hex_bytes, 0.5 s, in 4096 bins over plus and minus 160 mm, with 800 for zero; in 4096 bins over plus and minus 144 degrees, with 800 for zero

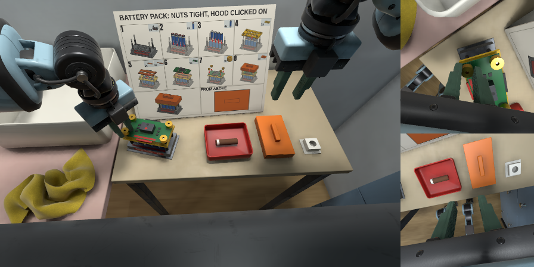R 176 275 273, -1 100 1, 100 1 6, 35. L -198 404 268, 0 100 1, 68 -1 73, 18. Base. Head -3 58. Camera 1297, 0 84 54, 100 0 0

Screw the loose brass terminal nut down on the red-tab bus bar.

800800800800800800ADF8018008007FC7FDB6CE3E800800800800800
